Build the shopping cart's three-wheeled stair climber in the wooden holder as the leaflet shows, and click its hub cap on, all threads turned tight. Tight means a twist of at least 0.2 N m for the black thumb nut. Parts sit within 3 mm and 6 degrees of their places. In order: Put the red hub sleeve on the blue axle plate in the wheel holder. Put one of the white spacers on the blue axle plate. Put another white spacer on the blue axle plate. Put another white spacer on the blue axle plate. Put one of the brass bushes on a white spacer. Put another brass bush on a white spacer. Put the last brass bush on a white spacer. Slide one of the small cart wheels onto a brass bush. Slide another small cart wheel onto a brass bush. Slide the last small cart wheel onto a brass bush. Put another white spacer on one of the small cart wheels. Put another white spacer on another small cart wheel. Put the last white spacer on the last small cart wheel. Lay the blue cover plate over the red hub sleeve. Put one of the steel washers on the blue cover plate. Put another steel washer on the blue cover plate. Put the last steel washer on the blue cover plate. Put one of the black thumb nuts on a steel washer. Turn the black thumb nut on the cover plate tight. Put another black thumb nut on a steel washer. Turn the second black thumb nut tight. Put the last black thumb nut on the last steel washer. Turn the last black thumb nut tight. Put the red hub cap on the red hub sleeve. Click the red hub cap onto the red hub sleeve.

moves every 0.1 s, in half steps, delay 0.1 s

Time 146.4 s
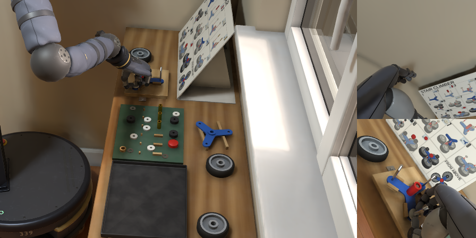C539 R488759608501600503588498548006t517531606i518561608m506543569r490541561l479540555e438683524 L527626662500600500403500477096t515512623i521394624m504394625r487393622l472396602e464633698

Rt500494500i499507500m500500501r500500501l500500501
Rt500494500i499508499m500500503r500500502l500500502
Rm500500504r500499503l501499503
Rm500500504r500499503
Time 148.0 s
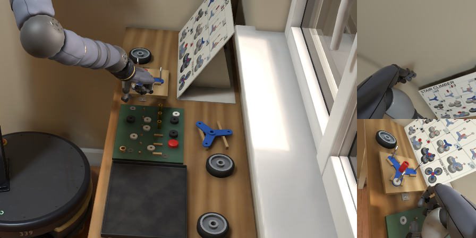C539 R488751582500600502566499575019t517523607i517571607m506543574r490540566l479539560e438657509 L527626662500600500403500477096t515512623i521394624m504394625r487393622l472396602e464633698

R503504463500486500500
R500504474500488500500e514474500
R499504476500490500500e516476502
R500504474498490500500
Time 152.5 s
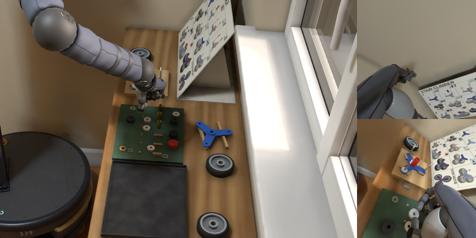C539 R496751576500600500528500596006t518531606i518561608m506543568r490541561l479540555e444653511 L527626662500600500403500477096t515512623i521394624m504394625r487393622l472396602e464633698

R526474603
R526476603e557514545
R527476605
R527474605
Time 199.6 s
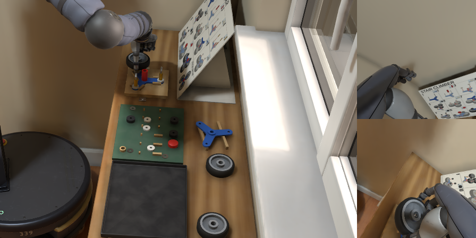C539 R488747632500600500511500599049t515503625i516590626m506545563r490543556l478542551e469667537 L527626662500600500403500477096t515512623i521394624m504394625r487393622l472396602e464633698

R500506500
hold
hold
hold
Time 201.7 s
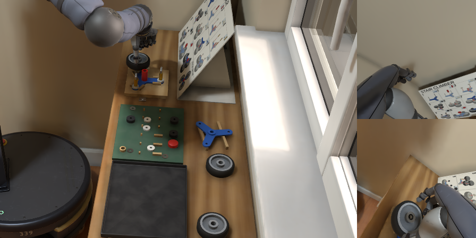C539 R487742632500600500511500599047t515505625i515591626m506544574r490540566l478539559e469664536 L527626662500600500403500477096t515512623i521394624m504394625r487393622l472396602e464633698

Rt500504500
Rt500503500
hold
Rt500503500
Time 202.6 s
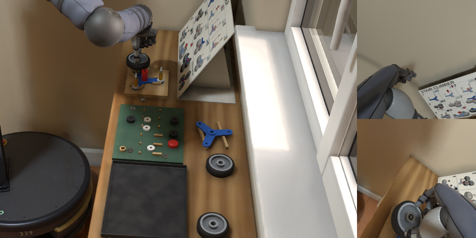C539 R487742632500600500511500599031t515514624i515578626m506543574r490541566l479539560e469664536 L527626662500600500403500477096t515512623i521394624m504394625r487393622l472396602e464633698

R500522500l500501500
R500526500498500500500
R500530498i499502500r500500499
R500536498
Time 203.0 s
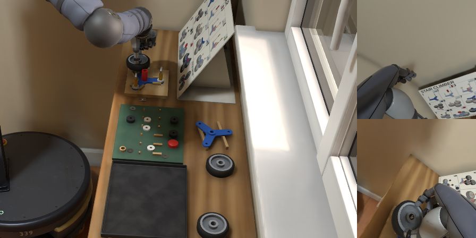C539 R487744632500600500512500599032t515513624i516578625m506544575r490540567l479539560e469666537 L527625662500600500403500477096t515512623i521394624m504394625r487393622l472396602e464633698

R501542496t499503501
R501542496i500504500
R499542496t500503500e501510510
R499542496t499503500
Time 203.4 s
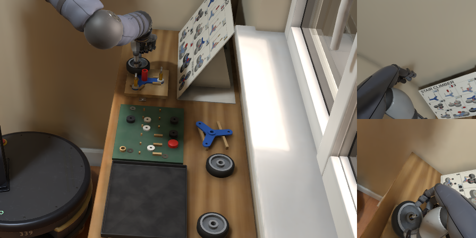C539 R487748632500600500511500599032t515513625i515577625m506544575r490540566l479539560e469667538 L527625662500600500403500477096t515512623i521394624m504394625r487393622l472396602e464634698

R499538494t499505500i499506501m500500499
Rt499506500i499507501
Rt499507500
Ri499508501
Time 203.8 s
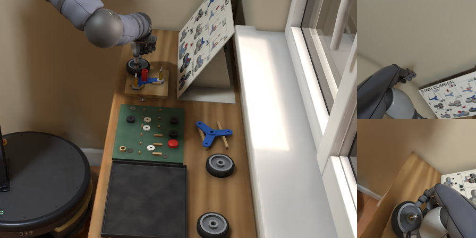C539 R488749633500600500512500599033t515511624i515576625m506544574r490540566l479539560e470667539 L526625662500600500403500477096t515512623i521394624m504394625r487393622l472396602e464634698

R499534492t499504500i499512501
R499516492t499494500i499523499
R499492494t499483500i500534496
R503478494500502500500t500477499i501531494
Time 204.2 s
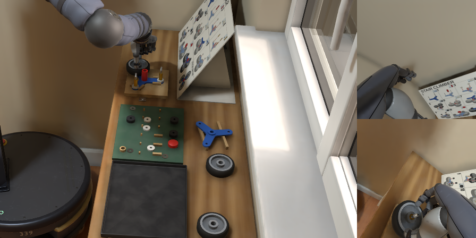C539 R487749632500600500511500599034t515514624i514583626m506544574r490540566l479539560e469667538 L527625662500600500403500477096t515512623i521394624m504394625r487393622l472396602e464634698

R509466491502506498500t501485499i501506499
R511470476500510500500t501496500i500492503
R517474465500514500500i500489504
R521478463500518500500
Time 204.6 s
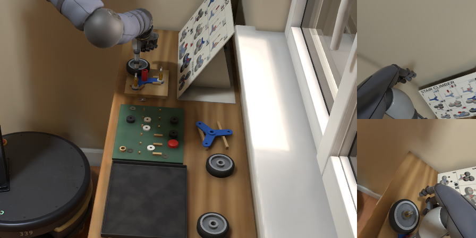C539 R489744629500600499515501599067t515492624i515606623m506544574r490540566l479539560e468664535 L527626663500600500403500477096t515512623i521394624m504394625r487393622l472396602e464633698

R523484463500518500500t500501500i500497501
R529490450500522500500
R539490432500530500500
R544496421500536500500
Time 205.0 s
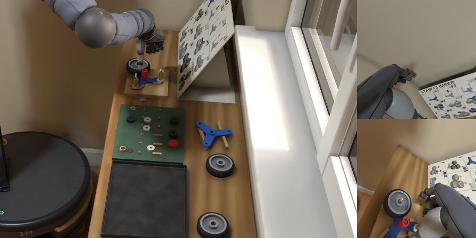C539 R494740620500600500529500596062t515494624i515599625m506544574r490540566l479539560e464661528 L528626662500600500403500477096t515512623i521394624m504394625r487393622l472396602e464633698

R545502419500538500500
R548508421500536500500
R548508421500536500500
R546510421500536500500
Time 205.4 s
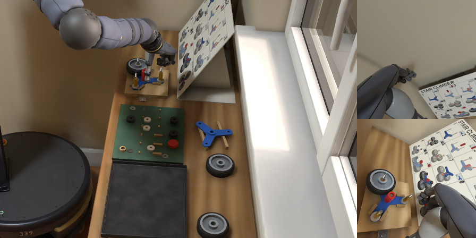C539 R504740603499600500554500584062t515494624i515599625m506544574r490540566l479539560e456657520 L527625662500600500403500477096t515512623i521394624m504394625r487393622l472396602e464633698

R546510421500536498500
R546512421498538498500e484490486
R547512419498538500500
R548512421500536500500
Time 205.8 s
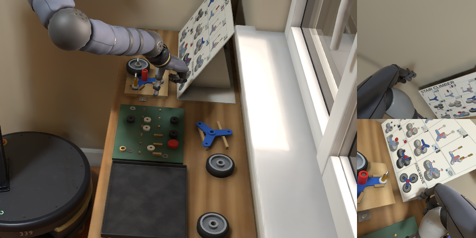C539 R514742586500600500575500567062t515494624i515599625m506544574r490540566l479539560e452655515 L527625662500600500403500477096t515512623i521394624m504394625r487393622l472396602e464633698

R546512421500536500500
R546510421500536500500
R545512419500536500500
R548512421500536498500
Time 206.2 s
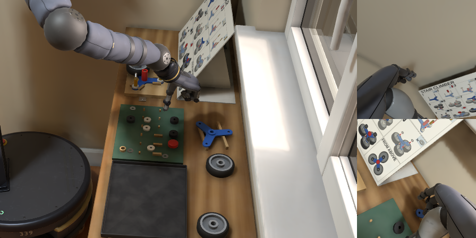C539 R524744569499600500590501544062t515494624i515599625m506544574r490540566l479539560e450655514 L527626662500600500403500477096t515512623i521394624m504394625r487393622l472396602e464633698

R548512421498536498500
R546512421498536500500
R546510421500538500500
R548510421500538500500
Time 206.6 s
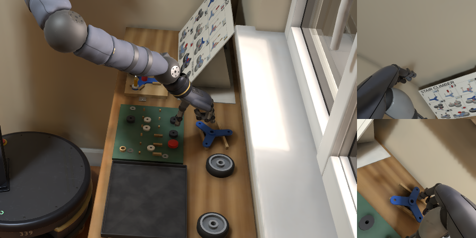C539 R534747551499600500598501519062t515494624i515599625m506544574r490540566l479539560e450657515 L527626662500600500403500477096t515512623i521394624m504394625r487393622l472396602e464633698

R546512421498536500500e521510517
R546510421498536498500
R548510423498536498500
R541510430500532500500
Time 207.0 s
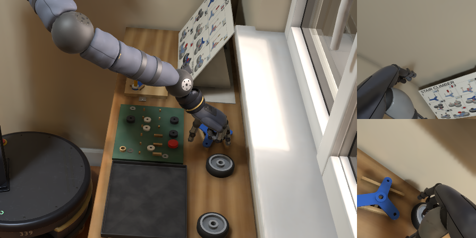C539 R544749534499600500600501491062t515494624i515599625m506544574r490540566l479539560e454659518 L527626662500600500403500477096t515512623i521394624m504394625r487393622l472396602e464633698

R535508443500526500500
R519504465498516498500
R507500489498506498500
hold
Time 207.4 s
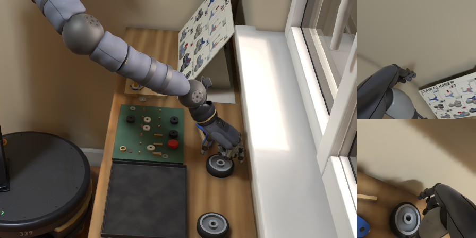C539 R551751522499600501596501472062t515494624i515599625m506544574r490540566l479539560e458663523 L528626662500600500403500477096t515512623i521394624m504394625r487393622l472396602e464633698

hold
R498520502
R497538505
R499540504
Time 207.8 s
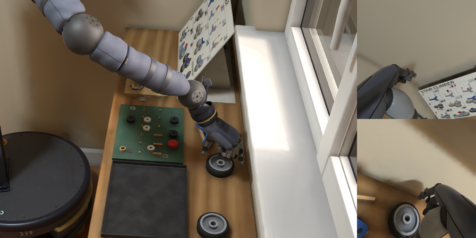C539 R551753522500600500596500472062t515494624i515599625m506544574r490540566l479539560e458664524 L527625662500600500403500477096t515512623i521394624m504394625r487393622l472396602e464633698

R500530502
R500516500
hold
R500498500
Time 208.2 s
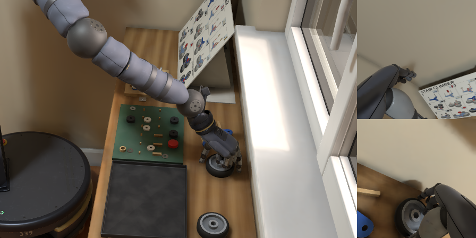C539 R551759523500600500596500472062t515494624i515599625m506544574r490540566l479539560e460668528 L528626662500600500403500477096t515512623i521394624m504394625r487393622l472396602e464633698

hold
Rt500505500i500495500
hold
Rt500505500i500496500
Rt500505500i500495500
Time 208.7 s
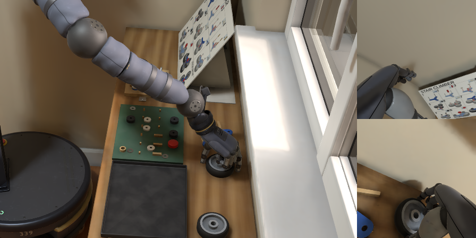C539 R551759523500600500596500472056t515498624i515595626m506544574r490540566l479539560e460668528 L527626662500600500403500477096t515512623i521394624m504394625r487393622l472396602e464633698

Rt500505500
Rt499500500i500499500
Rt500508501i500493501m500500499l500500499
Rt501517501i501484501m500500497r500500497l500500497
R500498500t501524500i501477500l501500497
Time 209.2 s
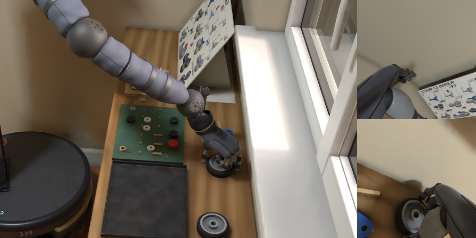C539 R551759523500600500596500472051t515501625i515592626m506544573r490540566l478539559e460668528 L527626662500600500403500477096t515512623i521394624m504394625r487393622l472396602e464633698

R500486500m500500497r500500497
R499472504m500500497r500500497l501501498
R487456522500496500500m500500497l501501498
R474452544500490500500m500500497r500500497l500500498
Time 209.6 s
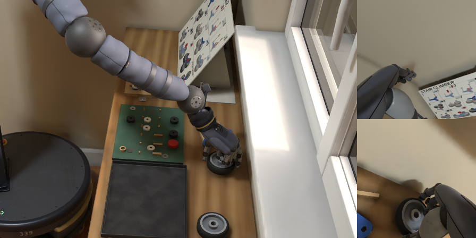C539 R551755524500600500596500472049t515502625i515591626m506544569r490540562l479540556e459666526 L528626662500600500403500477096t515512623i521394624m504394625r487393622l472396602e464633698

R461462568500484500500m500500497r500500497l500500498
R451476587500480500500e476474471
R447484596500478500500m500500497r500501497l500501498
R447486596500476502500
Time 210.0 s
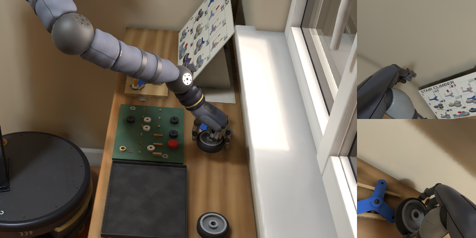C539 R542748539500600499599500484049t515502625i515591626m506544566r490540559l479540553e453660518 L527625662500600500403500477096t515512623i521394624m504394625r487393622l472396602e464633698

R447486596502476502500
R447484596502478502500t502522499m500501498r499501499l500501499
R446484594500478500500
R448484594500478500500
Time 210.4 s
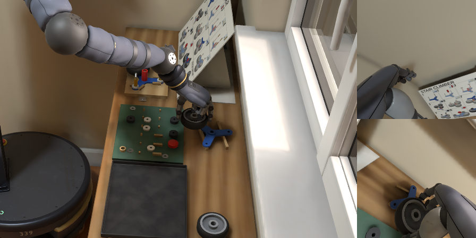C539 R530745559500600500600500501050t515503625i515591626m506544563r490541557l478542552e450658515 L527626662500600500403500477096t515512623i521394624m504394625r487393622l472396602e464633698

R449484596500478502500r500502499l500500499
R449484596502478502500e511504509
R449486596502478500500
R451484596500478500500
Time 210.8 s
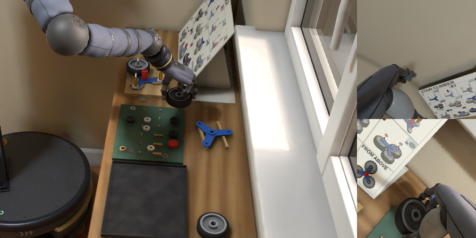C539 R519742580500600500599500517050t515503625i515591626m506545562r490543556l478542551e450660516 L527626662500600500403500477096t515512623i521394624m504394625r487393622l472396602e464633698

R454486593500478502500
R463486586500480500500
R476490564500484500500
R488492546500488500500
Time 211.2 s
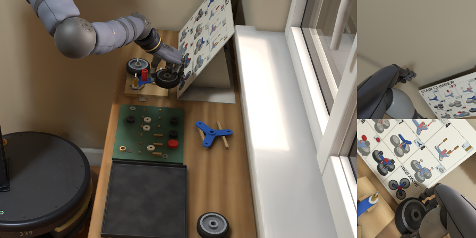C539 R511739599500600500595500532050t515503625i515591626m506545562r490543556l478542551e454664521 L527626662500600500403500477096t515512623i521394624m504394625r487393622l472396602e464633698

R493494551500488502500
R491494564502486500500e529512532
R490494560500486500500e526512531
R492498547500488500500e518512526
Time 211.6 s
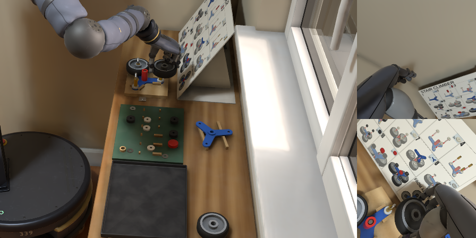C539 R509738610500600500591500541050t516503625i515591626m506545562r490543556l478542551e458667526 L527626662500600500403500477096t515512623i521394624m504394625r487393622l472396602e464633698

R494502543500490500500
R494506541500490500500
R494506527
R497502510
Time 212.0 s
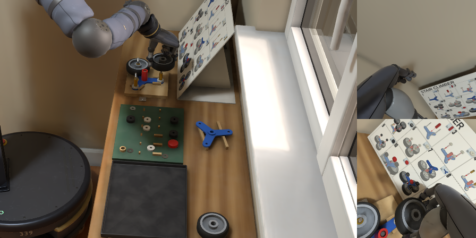C539 R507738619500600500588500548050t516503625i515591626m506545562r490543556l478542551e462670532 L527626662500600500403500477096t515512623i521394624m504394625r487393622l472396602e464633698

Rt500522499
hold
R500502500
R498514498
R498528498
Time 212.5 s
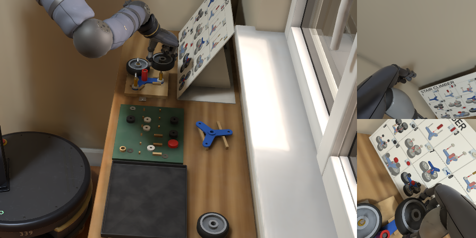C539 R507739620500600500588500548050t515503625i515591626m506545562r490543556l478542551e463671533 L527626662500600500403500477096t515512623i521394624m504394625r487393622l472396602e464633698

R498536498
R500532500
R500522500
R500510502
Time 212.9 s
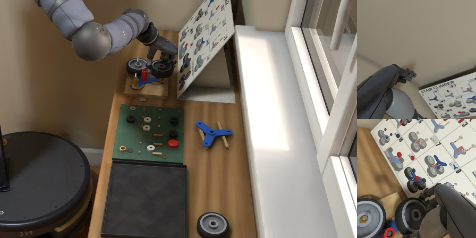C539 R507746619500600500588501548050t515503625i515591626m506545562r490543556l478542551e461674534 L527626662500600500403500477096t515512623i521394624m504394625r487393622l472396602e464633698

hold
R498500502
R496502501
R495502497
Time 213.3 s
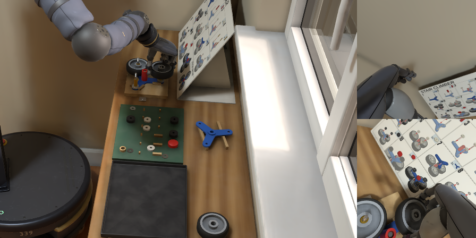C539 R507747620500600500588500548050t514503625i515591626m506545562r490543556l478542551e461674534 L527626662500600500403500477096t515512623i521394624m504394625r487393622l472396602e464633698

R499502496
R504502497
R504500499
R502500502
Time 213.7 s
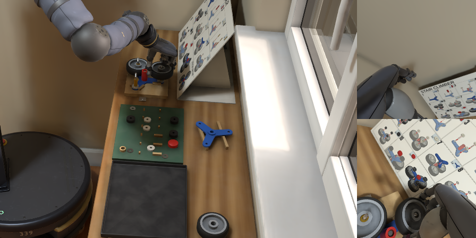C539 R507747619500600500588500548050t514503625i515591626m506545562r490543556l478542551e461674534 L527626662500600500403500477096t515512623i521394624m504394625r487393622l472396602e464633698

R501502504
hold
R498502500
R498504498
hold
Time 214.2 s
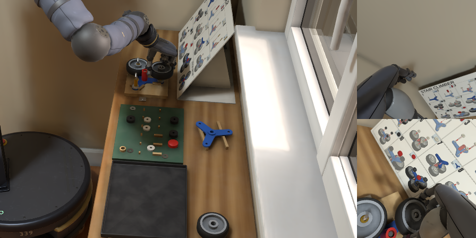C539 R507747620500600500588500548050t514503625i515591626m506545562r490543556l478542551e461675534 L527626662500600500403500477096t515512623i521394624m504394625r487393622l472396602e464633698

R500506500
hold
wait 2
Rt501511500i501489500
R500500498t500501500i500500501
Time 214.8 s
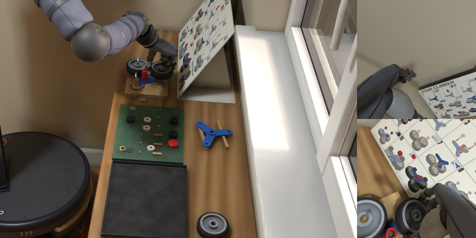C539 R507747620500600500588500548050t514503625i515591626m506545562r490543556l478542551e461675534 L527626662500600500403500477096t515512623i521394624m504394625r487393622l472396602e464633698

R500490498t500499500i500502500
R500480500t500497500i500502500
R500472500t500496500i500503500
R500470500t500492500i500507500m500499503r500499502l500499501e507482493
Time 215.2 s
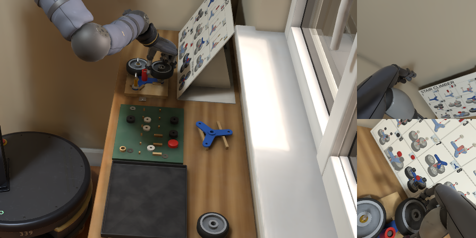C539 R507745619500600500588500548053t514500624i515593626m506545562r490543556l478542551e461674534 L528626662500600500403500477096t515512623i521394624m504394625r487393622l472396602e464633698

R500480500t500491500i500509499m500499507r500496504l501498505
Rm500499508r500499505l501499504
Rt501497499m500500506r500499503l501498504
Rm500500505r500501504l500499504
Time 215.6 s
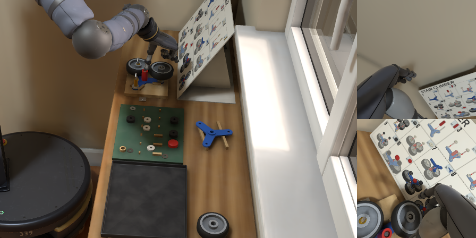C539 R507741619500600500588500548066t514491624i515602625m506543569r490541559l478540554e462672533 L527626662500600500403500477096t515512623i521394624m504394625r487393622l472396602e464633698

Rt500507501i500496501m500500504r500499506l500499505
Rt500516501i500489500
hold
Rt500511500i500493499
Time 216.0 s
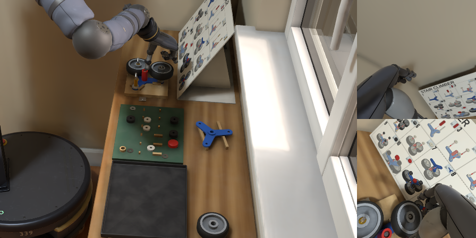C539 R507741619500600500588500548057t515497624i515596627m506543574r490540566l478539560e462672533 L527626662500600500403500477096t515512623i521394624m504394625r487393622l472396602e464633698

Rt500511500i500491500
Rt500506500i500489500
Rt500504500i500496500
Rt500502500i500496500
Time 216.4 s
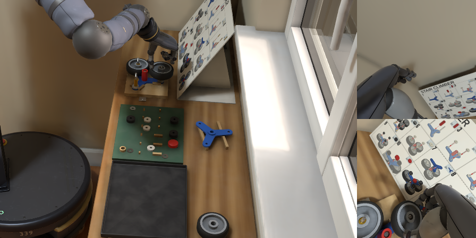C539 R507741619500600500588500548036t515512625i515583626m506543574r490540566l478539560e462672533 L527626662500600500403500477096t515512623i521394624m504394625r487393622l472396602e464633698

Rt501509499i501491499m500500499r500500499l501500499
Rt500501500i500498500m500500499r500500499l501500500
Rt501510499i501490499l501500499
R500508500t500497500i500504500m500500501r500500501l500501500
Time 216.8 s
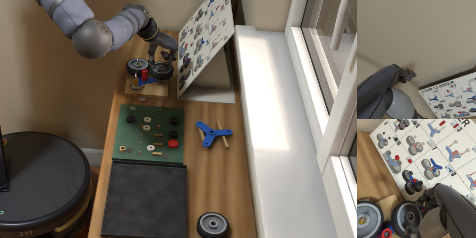C539 R507741619500600500588500548027t515517624i515576625m506543574r490540566l479539560e462672533 L527626662500600500403500477096t515512623i521394624m504394625r487393622l472396602e464633698

R500518500m500500501
R498522500
R498526498i499503500
R498534498t499497501i499503501l500499500
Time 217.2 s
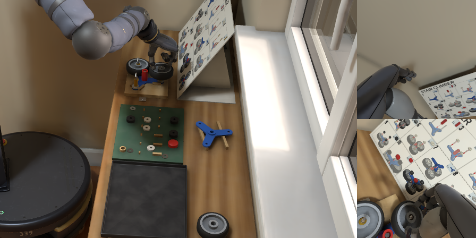C539 R507743620500600500588500548028t515517624i516577625m506543575r490540566l479540560e462673534 L527625662500600500403500477096t515512623i521394624m504394625r487393622l472396602e464633698

R497538496t500496501i500504501
R497542494i500504501
R497548492498500502500i500504500
R497548492
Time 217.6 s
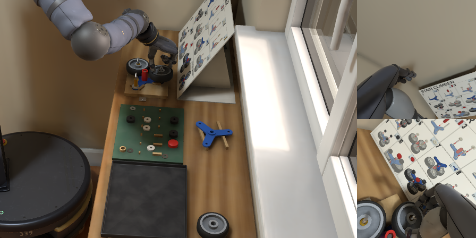C539 R507746620501600501588499548030t514515624i515578625m506543575r490540567l478539560e461674535 L527625662500600500403500477096t515512623i521394624m504394625r487393622l472396602e464633698

R497548492t501497500
R495540493
hold
Rt502498501i500503501
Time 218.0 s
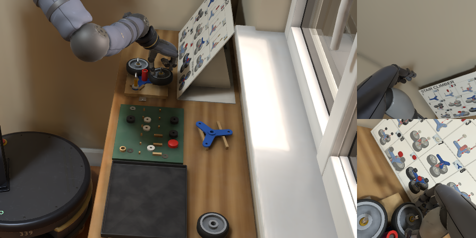C539 R508749621501600501588498548032t514514624i515579625m506543575r490540567l478539560e461676535 L526625662500600500403500477096t515512623i521394624m504394625r487393622l472396602e464633698

hold
R495534491t502493501i500508501
R495512491t503483500i501519500
R496488486498502502500t503472499i501529498
